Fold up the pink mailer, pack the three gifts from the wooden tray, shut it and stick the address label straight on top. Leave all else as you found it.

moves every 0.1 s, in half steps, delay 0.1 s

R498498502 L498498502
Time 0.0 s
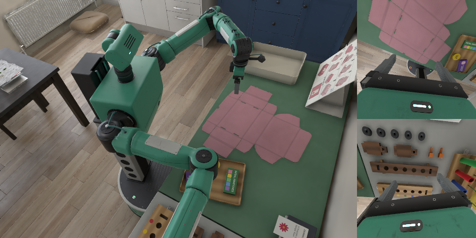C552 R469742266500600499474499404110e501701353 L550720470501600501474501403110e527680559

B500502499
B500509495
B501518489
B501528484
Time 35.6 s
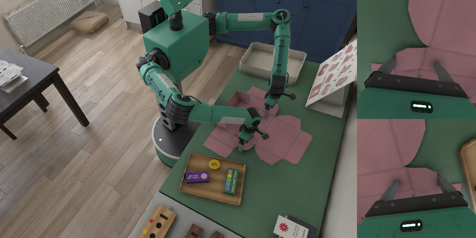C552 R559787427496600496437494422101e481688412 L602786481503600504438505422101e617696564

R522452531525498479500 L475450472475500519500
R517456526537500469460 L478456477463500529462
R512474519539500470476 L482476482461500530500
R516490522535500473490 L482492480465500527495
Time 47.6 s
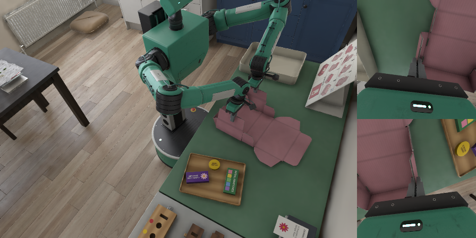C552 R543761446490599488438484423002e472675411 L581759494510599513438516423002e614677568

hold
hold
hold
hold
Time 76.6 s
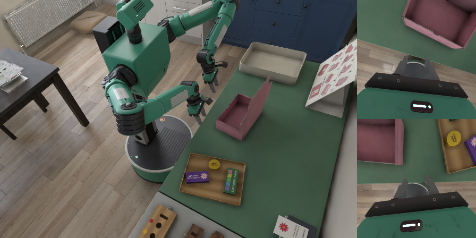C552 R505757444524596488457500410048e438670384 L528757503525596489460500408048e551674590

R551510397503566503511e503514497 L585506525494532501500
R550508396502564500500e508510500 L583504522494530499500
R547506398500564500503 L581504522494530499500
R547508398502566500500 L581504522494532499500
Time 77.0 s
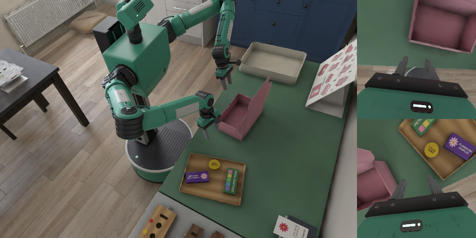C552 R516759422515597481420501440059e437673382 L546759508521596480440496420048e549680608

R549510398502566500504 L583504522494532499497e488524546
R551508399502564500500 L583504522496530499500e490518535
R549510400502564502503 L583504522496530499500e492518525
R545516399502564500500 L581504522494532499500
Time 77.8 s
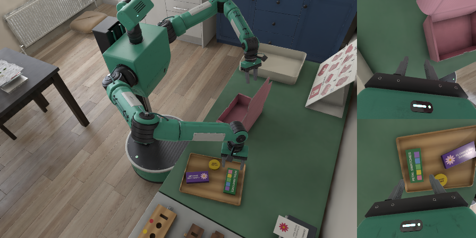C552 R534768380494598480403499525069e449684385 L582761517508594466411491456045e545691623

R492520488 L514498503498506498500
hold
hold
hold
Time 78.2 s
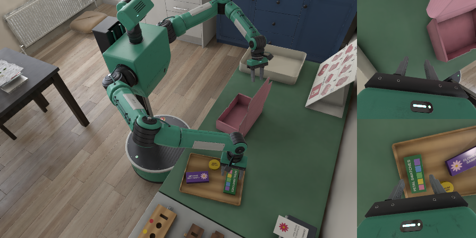C552 R533776375494598480404500529069e449688384 L588761519505593464407491463045e546692623

hold
R500500500 L500500500
R502498500 L500498498
hold
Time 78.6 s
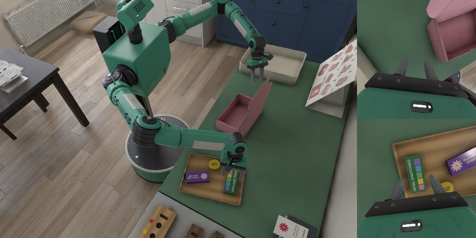C552 R533776375494598480404500528069e449688384 L588762519505593464407491463045e546693623

L498498500
hold
hold
R493532496
R489564494
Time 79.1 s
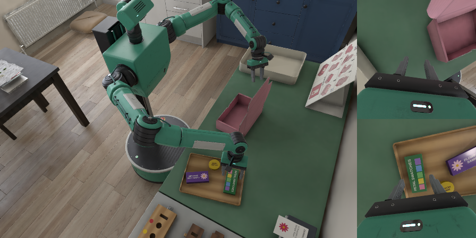C552 R533776375494598480404500528069e449688384 L588762519505593464407491463045e546693622

R489566494
R497544497500500498484
R498522502
hold
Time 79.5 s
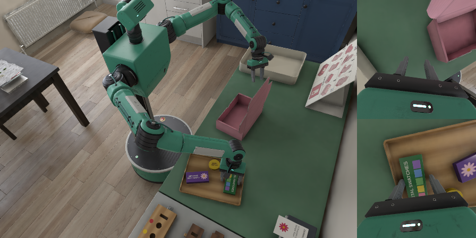C552 R532788374494598480404500528057e450695383 L588762519505593464407491463045e546693622

hold
R498492500
R498450500500500502497
R497402503500498500500e487448501
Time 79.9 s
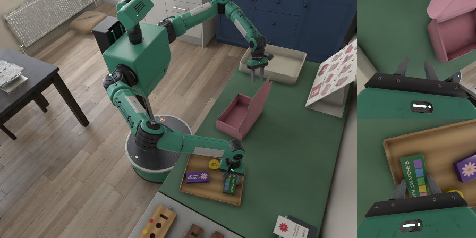C552 R532787374494598480404500528056e450695383 L588762519505593464407491463045e546693622

R492380525500488500500
R485392550500476500500
R480426580500462500500
R477460604500452500500
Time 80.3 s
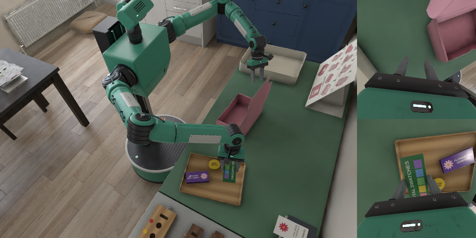C552 R531765381497598479401501516056e445683383 L588762519505593464407491463045e546693622

R472484619500446500500
R471494621500444500500
R471498623502442500500e510484510
R475498623502444502500
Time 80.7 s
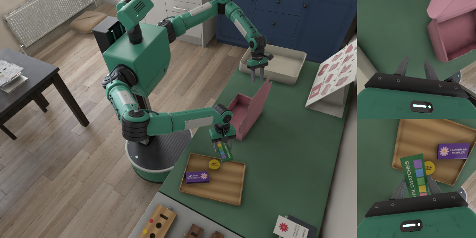C552 R525762406506598479403500476056e441677383 L588762519505593464407491463045e546693622

R485498624500448500500
R499500625500452500500
R523502620502458500500e568498544
R547502613502468500500e584502557
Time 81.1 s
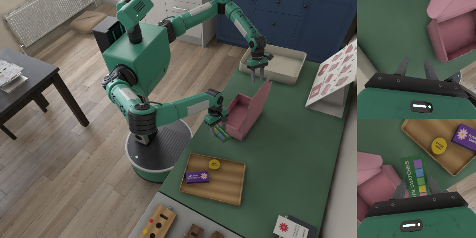C552 R524762432512598482418500442056e448674387 L588762519505593464407491463045e546693622

R565502604502478500500e590508567
R575504596502484500500e588514573
R580504591500486500500
R582502592500486498500
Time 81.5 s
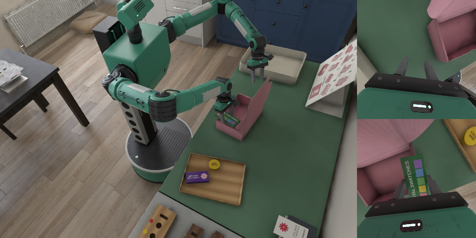C552 R539763454514598485429500430056e466675401 L589762519505593464407491463045e546693622

R582502592500488498500
R583502590500488498500
R583502590500488498500
R576504584500488498500
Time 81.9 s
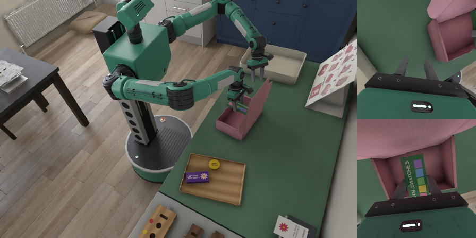C552 R557764474515598486436499423056e482680418 L588762519505593464407491463045e546693622

R546500551500492498500
R515498516
hold
hold
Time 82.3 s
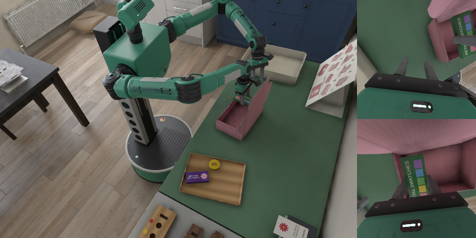C552 R566765483516598487439500421056e489685431 L589762519505593464407491463045e546692622

hold
hold
hold
R497496497
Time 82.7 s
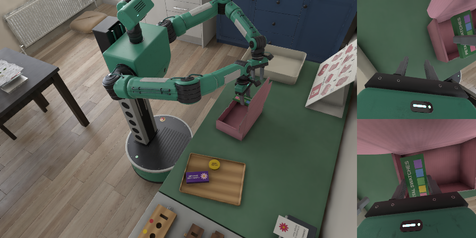C552 R566765483517598487439500421056e489685430 L589762519505593464407491463045e546692622

hold
hold
hold
R506536489e509526506
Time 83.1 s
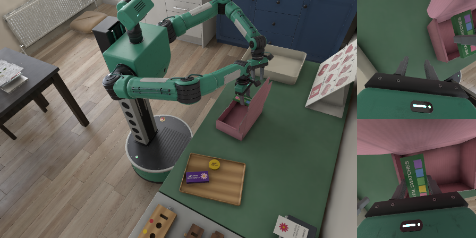C552 R566765483517598487439500421056e489685430 L588762519505593464407491463045e546692622

R512576482e514548509
R507598485502498502500e516560512
R501592494e512558511
R498568500
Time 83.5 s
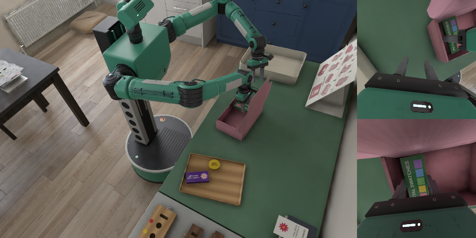C552 R568780480516598488440500420056e491692431 L589762519505593464407491463045e546692622

R496542501500500498509
R496516499
hold
R498498500
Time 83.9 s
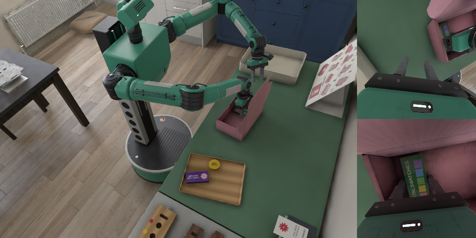C552 R568789480516598488440500420065e492699432 L588762519505593464407491463045e546692622

hold
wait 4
R496496499
hold
R496498499
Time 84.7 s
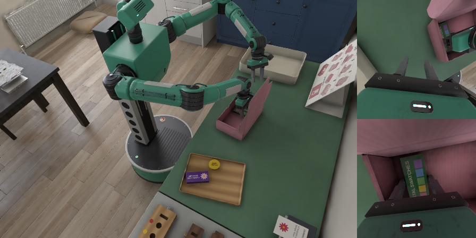C552 R568789480516598488440500420065e492699432 L588762519505593464407491463045e546692622

hold
hold
R494444501
R488392497500502500500
R472374479498508500500
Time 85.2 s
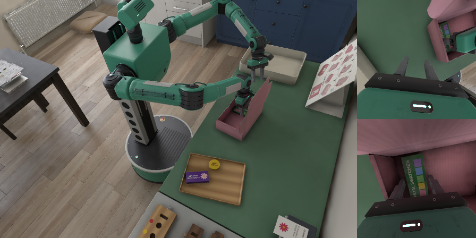C552 R567781480516598488440500420065e492696432 L589762519505593464407491463045e546692622

R448398458500514500504
R429434431500520500500
R413468411500524500503
R405490401500528500500e433466415
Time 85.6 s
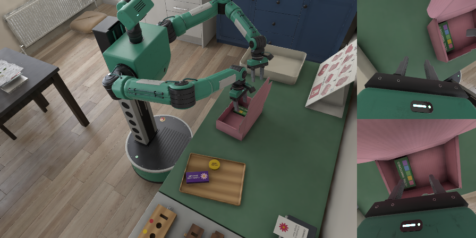C552 R556763470515598486431500427071e483681420 L588762519505593464407491463045e546692622

R403494401500528502503
R405496403500528502500
R405496401500530502500
R406498399500536500500e414488428
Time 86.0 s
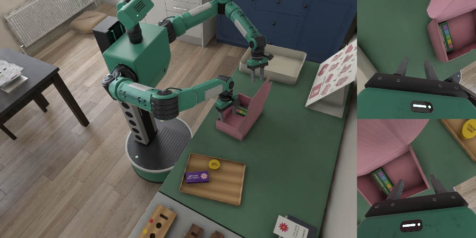C552 R536762450512598483418500443073e468675403 L588762519505593464407491463045e546693622

R410498398500544500500e414488436
R423498405500556502500e425494449
R436498410500566502503e439500462
R450502419500570502500e453504471
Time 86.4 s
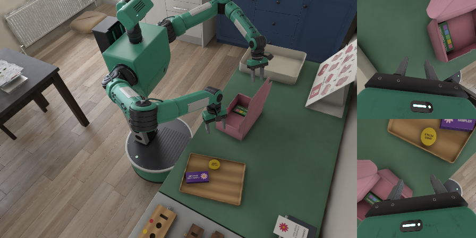C552 R520762432507598481405501469073e449672389 L588762519505593464407491463045e546692622

R460500430500570502500e462504477
R465500435500572502500e471504483
R468500440498572500500
R470500440498570500500e470522479
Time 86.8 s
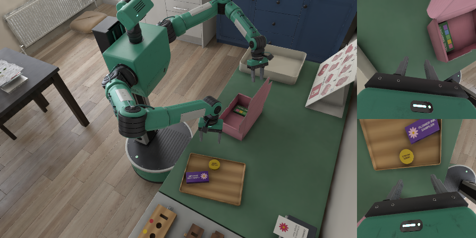C552 R511762416496598481402500520076e440672383 L588762519505593464407491463045e546692622

R470500440500570500500e465534474
R470500440500570500500e464530476
R470500440500570500500e469516483
R470500442498570502500
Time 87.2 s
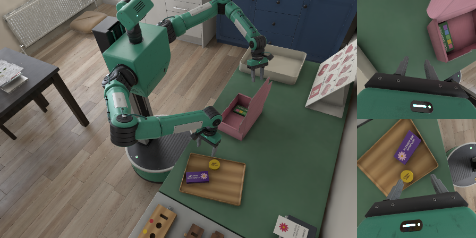C552 R505762403486598485425500567076e431677378 L588762519505593464407491463045e546692622

R470502442498570502500e465526482
R470508440500570500500e462538479
R467522435500568500500
R465550437500552500500
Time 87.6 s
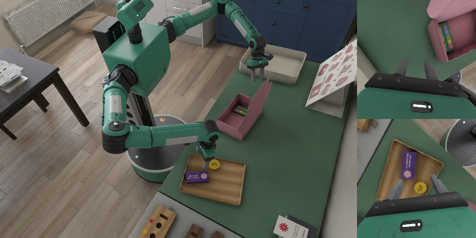C552 R499763391480598494469500595076e423682374 L588762519505593464407491463045e546693622

R463574445500534500500
R475554466498516500500
R490520488498504500500
hold
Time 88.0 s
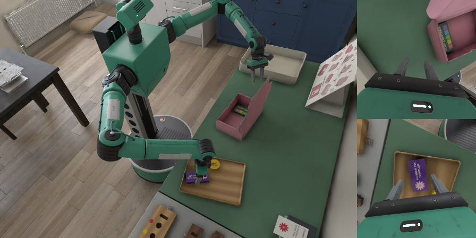C552 R492775379479598500497500600076e417689371 L588762518505593464407491463045e546692622

hold
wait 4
R500498502
hold
hold
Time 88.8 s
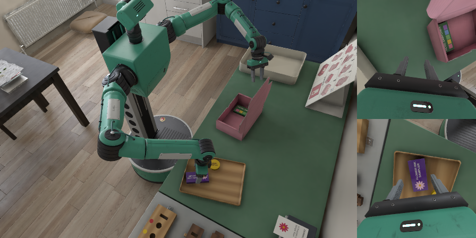C552 R493775379479598499496500600076e417689372 L588762519505593464407491463045e546692622

R498498502
R497516505
R496550509500502500500e513530499
R496568509e511544496
R497558505500502500500e515542497
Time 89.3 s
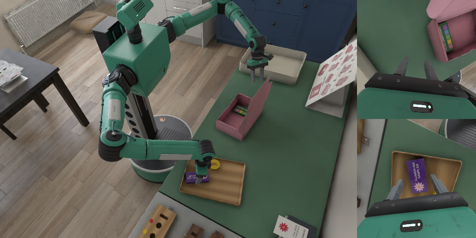C552 R493778380479598499496500600076e418692371 L588762519505593464407491463045e546693622

R498532502500502500475e508518500
R498514502
hold
hold
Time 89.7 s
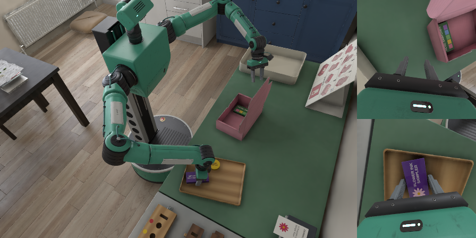C552 R492789381479598500498500600053e419697371 L588762519505593464407491463045e546693622

R498470502
R498418502500498500497
R504386511500488498500
R514388530500468500500
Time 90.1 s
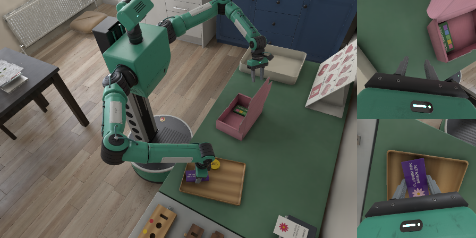C552 R492782381479598500497500600054e417694371 L589762519505593464407491463045e546693622

R521414546500448502500e526458512
R528446557500436500500
R529474562500432500500
R531490564500430500500
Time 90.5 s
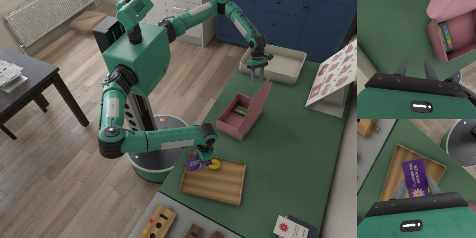C552 R497763389481598493464500593054e419686373 L588762519505593464407491463045e546693622

R531494564500430500500
R531496564502430500500e548490517
R531496564502430500500e546490516
R531496564500430498500e547494519
